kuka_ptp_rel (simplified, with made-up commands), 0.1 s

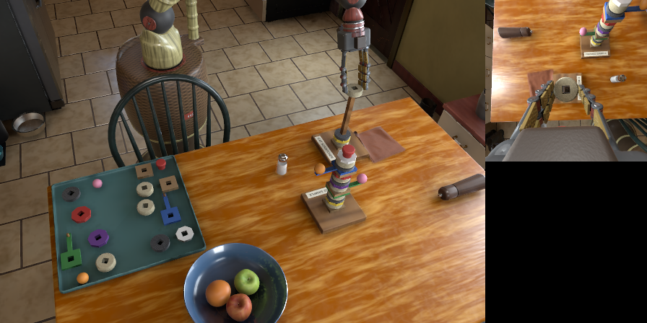R joints -30 28 19 65 -19 55 58, 736 325 292, 35 -10 -93, -32 -95 -2, 53. Torso joints 166. Base. Camera 1381 -679 1130, -53 43 -73, 63 78 1

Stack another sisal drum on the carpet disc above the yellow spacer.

PTP_REL {A1 0.00, A2 0.14, A3 0.30, A4 0.17, A5 -0.15, A6 -0.58, A7 0.25}
GRIP(44.2)
